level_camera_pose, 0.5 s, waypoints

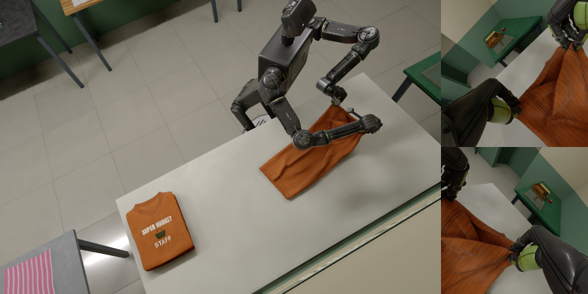R 601 1307 723, -2 100 0, 76 2 65, 0, tips 16 39 124, 21 52 126, 4 56 125, -12 48 122, -28 49 109. L 489 1307 890, 0 100 -1, -95 0 -32, 0, tips 16 -39 125, 21 -54 127, 4 -54 125, -13 -48 122, -28 -49 110. Base. Camera 1479, -10 89 45, 99 12 0
R650827431498600500576502565000t500500500i500500500m500500500r500500500l500500500 L622827472500600499405500468000t500500500i500500500m500500500r500500500l500500500 B500500500

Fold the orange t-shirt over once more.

R642817425498600500576502565000t504531485i498481491m500493497r499500500 L614817466500600500405500469000t503468484i498521491m500508496r500500499
